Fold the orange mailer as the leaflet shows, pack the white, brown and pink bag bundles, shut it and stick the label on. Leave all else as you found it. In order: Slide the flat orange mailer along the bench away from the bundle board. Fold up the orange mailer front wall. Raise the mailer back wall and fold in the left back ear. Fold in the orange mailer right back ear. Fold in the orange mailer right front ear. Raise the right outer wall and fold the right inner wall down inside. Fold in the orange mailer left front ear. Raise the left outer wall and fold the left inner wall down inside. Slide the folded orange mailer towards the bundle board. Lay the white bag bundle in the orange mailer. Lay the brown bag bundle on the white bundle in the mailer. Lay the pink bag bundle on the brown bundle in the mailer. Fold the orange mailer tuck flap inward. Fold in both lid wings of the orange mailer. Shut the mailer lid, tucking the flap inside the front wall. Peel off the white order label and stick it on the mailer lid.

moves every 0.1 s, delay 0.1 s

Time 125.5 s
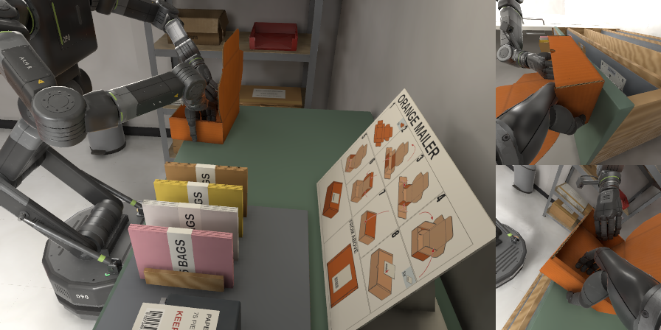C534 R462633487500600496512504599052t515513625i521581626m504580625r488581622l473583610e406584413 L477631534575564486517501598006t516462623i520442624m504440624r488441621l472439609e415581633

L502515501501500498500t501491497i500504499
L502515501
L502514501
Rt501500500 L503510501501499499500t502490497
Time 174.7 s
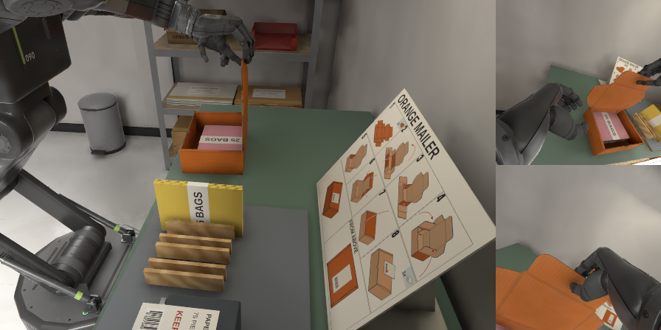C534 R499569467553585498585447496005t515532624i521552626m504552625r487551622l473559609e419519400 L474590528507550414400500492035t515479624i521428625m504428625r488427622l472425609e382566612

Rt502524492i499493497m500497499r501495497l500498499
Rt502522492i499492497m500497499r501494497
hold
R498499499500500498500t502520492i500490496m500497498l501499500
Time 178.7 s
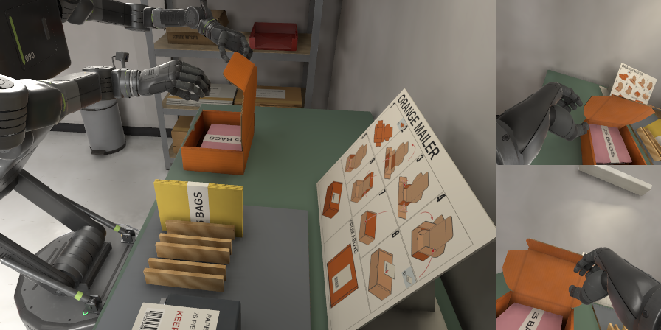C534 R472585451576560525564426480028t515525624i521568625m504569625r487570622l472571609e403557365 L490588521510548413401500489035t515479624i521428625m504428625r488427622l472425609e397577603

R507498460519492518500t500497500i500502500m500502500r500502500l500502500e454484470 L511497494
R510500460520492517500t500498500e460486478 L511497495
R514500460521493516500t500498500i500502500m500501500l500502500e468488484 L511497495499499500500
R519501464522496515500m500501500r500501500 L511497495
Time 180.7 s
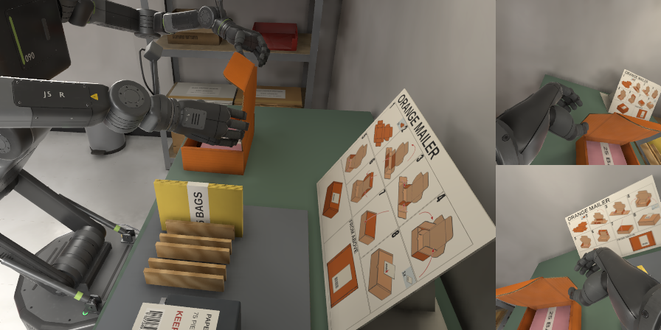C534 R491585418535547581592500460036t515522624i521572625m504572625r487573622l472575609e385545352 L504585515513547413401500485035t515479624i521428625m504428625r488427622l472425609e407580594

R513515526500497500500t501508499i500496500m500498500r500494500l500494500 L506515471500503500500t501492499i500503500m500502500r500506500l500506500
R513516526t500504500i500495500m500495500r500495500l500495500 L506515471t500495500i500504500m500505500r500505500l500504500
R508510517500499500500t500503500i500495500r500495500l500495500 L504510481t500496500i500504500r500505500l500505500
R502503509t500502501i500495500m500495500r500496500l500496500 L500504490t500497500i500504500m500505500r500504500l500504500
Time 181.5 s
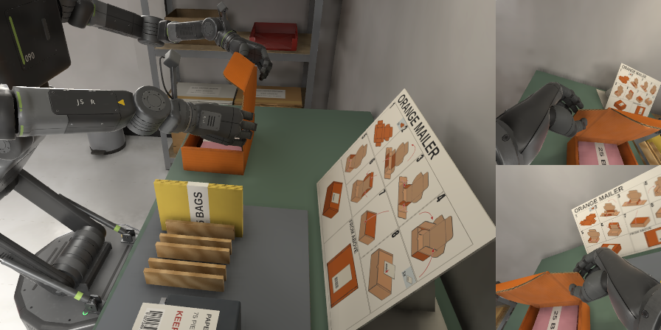C534 R496592428532547582593500463021t515529624i521564625m504565625r487564622l472566609e393552357 L506592503511547413401500488019t515470624i521435625m504435625r488436622l473434610e412585586

Rt500503500i500496500m500496500r500494500l500495500 Lt500498500m500504500r500505500l500506500
Rt500502501i500497501m500496501r500494500l500495500 L499499500t500499501i500503501m500504501r500506500l500506500
Rt500504500i500496500m500496500r500494500 Lt500498500i500504500m500505500r500506500l500506500
Rt500504500i500495500m500495500r500500499l500495500 Lt500497500i500505500m500505500r500506500l500506500
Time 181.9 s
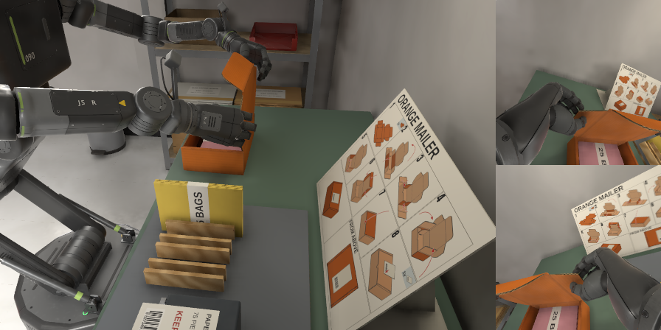C534 R496592428532547582593500463012t515533624i521560626m504561625r487557622l472560609e394552357 L506592503511547413401500488011t515466624i521440626m504440626r488443622l472442610e412585586

Rt500504500i500494500m500495500l500495500 Lt500496500i500505500m500506500r500505500
Rt500504500i500495500m500495500r500502500l500495500 Lt500501500i500505500m500505500r500501499
Rt499504500i500494500m500495500 Li500506500m500505500
Rm500499500 Lt500494498i500502499m500501499r500502499l500503500
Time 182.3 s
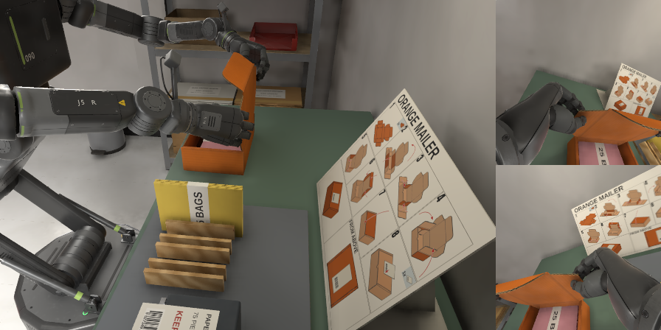C534 R496592429532547582593500463002t515537624i521554626m504555626r487558621l472554609e394552357 L506592503511547413401500488004t515465625i521446626m504447626r487446622l473446610e412585586

Rt501508498i499495498m500498499r500499500l501497500 Lt501485496i499505497m500502498
Rt502516494i499492496m500496497r500498499 Lt502478493i499507496m501504497r500502499
Rt503522491i499490495m500495497r500497499 L499499500t502480492i499508496m501506497r501504498
Ri499491495l500499500 Lm501507497r501505498
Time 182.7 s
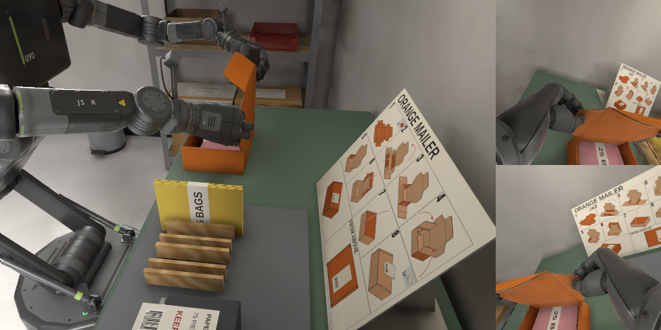C534 R496592429532547582593500464000t515538625i521551626m504553625r487557621l473551609e394552357 L506592503511547413401500488000t515461624i521448624m504447625r487446622l473449610e412585586

R499500500500501500500 L498500500499499500500
R494501502500508500500t502520491e494518497 L493501500500493500500t502482493i499509496r501504498
R488501504500516500500t502518492i500489495m501495498r501499500 L488501499500485501500
R486501505500519500500 L485501498500481501500
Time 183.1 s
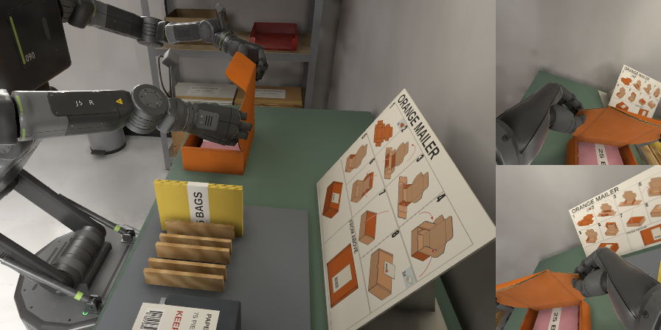C534 R495592429538547579590500456000t516540624i520553625m504554625r487556621l473550609e393555356 L505592503517547414402500481000t516461624i520449624m505448625r488447621l473449610e411585587

R487501506500520500500 L485502496500480500500
R488501508500520500500 L486502494500481500500
R488501510501520500500r500497499e512513511 L485501493499480501500
R488500512501519500500 L485501490499480501500
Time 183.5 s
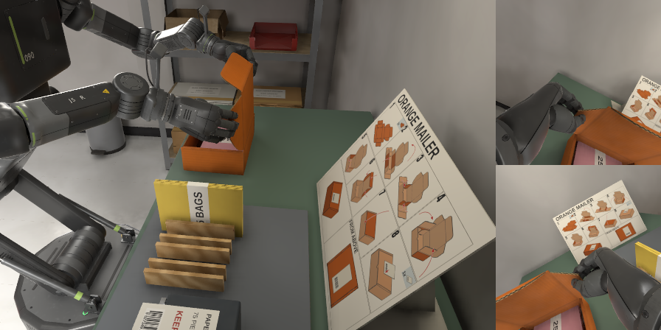C534 R490592431560547564573500432000t516540624i522552625m504555625r488557622l473550609e392565357 L500592503541547422411501454000t515461624i520449624m505447625r488446621l473449610e407595583

R489500515500519500500 L486501488500481500500
R491500517500518500500e524519526 L487501486500482500500e506519468
R492500519501517500500e524524530 L488500484499483500500e508516465
R494500520501515500500e522526534 L491500483499484500500e509514463
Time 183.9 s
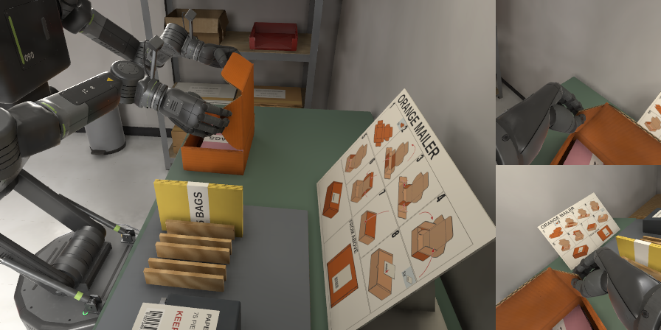C534 R487592435576547545551500414000t516541623i522553626m504554625r488555621l473550609e400571365 L495592499561547437428501431000t516461624i520448624m505448625r488448621l473449610e407605572

R497499520500514500500e521526536 L492500482500485500500t501482493i500510496r500501500e509510462
R499499519500514500500e518525538 L494500482500486501500e509507462
R499500519500512499500e515523538 L495501482500487501500e508505465
R496502517500508499500m500498499e509519529 L492503486500491500500
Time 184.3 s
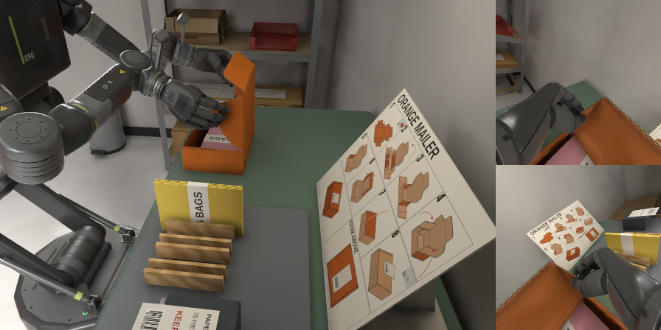C534 R486592441584547527531500405000t517540624i522554626m504552624r488554621l473550609e408582380 L493592494574547452445500416000t517461624i520447624m505449624r488449620l473449610e411609557

R491505513500504500500e503516519 L489505491500496500500t499481492m500504498
R486508510e496518511 L485509495i500509496
R482511508e490521507 L481512497
R481513508e487523506 L481514498500501501500
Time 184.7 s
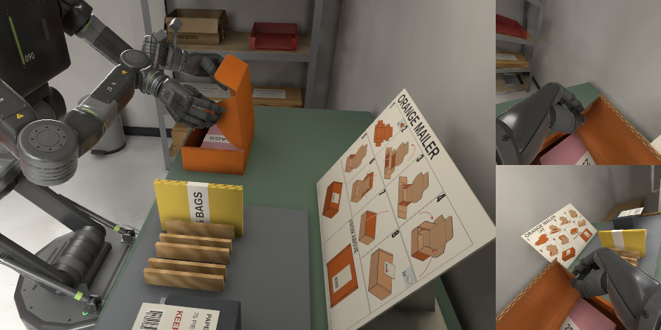C534 R482594444586546521524500403000t518540624i523555626m504553624r488554621l473550609e409589388 L488594492578546457452501412000t517462624i520446625m505448625r488449620l473449610e410612551

R483515508e485524506 L482516498
R485518507t499517493i497485494e484524506 L483519498
R486520506e483523505 L485520499
R487521505e481523505 L487521499t499482493
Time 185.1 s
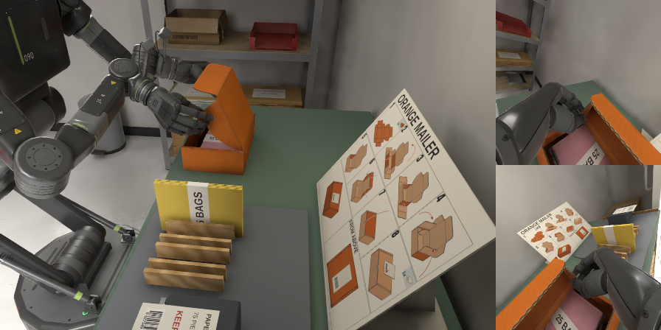C534 R474600445586546521524499403000t517540624i522556626m504553625r488554621l473550609e403599390 L480600493578546458452501412000t516461624i521445625m504448625r488449620l473449610e405615554

R489521504e479522504 L489521499500503501500
R491522503e478520503 L491522500
R492521503500497501500e479518502 L492521500500503501500
R496514503e487511501 L495514499
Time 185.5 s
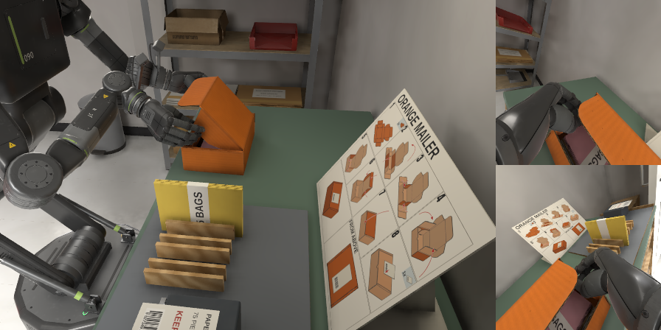C534 R469609445586546522525499403000t516540624i521556626m504553625r488554621l473550609e394609391 L476609494578546457451501413000t515461624i521445625m504448625r488449620l473449610e398618558

R499506502 Li499512496
Li499513495l498500500
Ri499484494l497501500
Rt501513495i499488496m500498499
Rt500504499i499496499m500499500l499500500e497503502 Lt501482493i500512496l496500500
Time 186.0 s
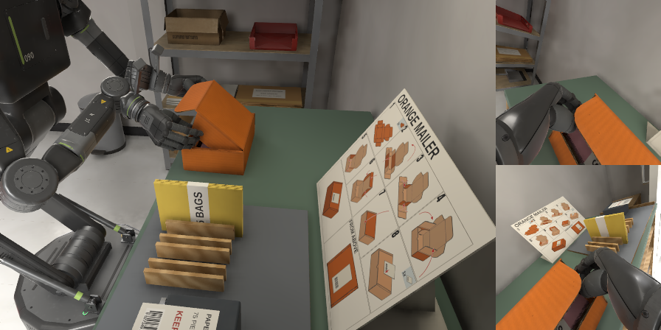C534 R468611445586546522526499403000t516540624i522556626m504553625r488554621l475550609e391611391 L475611494577546456450501413000t515461624i520446625m504448625r488449620l474450609e396619559

R500502502t499500500i499500500m500501500l500500501
R500502501t500499500i500501500m500502500r500502500l500501500e494506503
R499502500t500501500i500499500m500500499r500501500l499500500e492508504
R495501498t500500499i500499499m500501500r500501500l499501500e487510503
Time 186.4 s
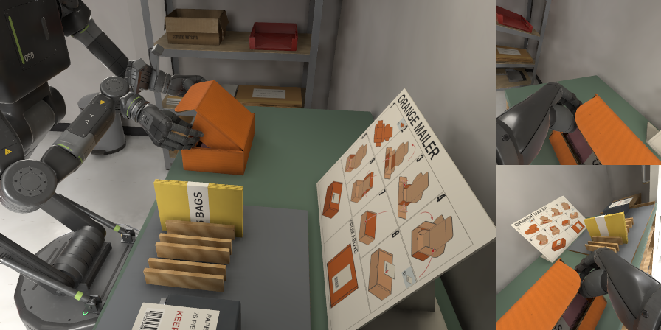C534 R468611445585547523526499403003t516539624i522559627m504555625r488555621l476550609e389613392 L475611494577546456450500413000t516461624i522446625m504449625r488449620l474450609e396619559

R489501495t500498500i499501499m500502500r500502500l499502500e482511501
R481500492t499491500i499511500m500509501r500509500l498513501e476512498 Li498513495m500503499l495498501
R478497488499498500500t499496500i499503498m500505500r500504501l499508500e474509492
R484489484495492502500t499492500i500504499m500507500r500507501l499509500e482496477
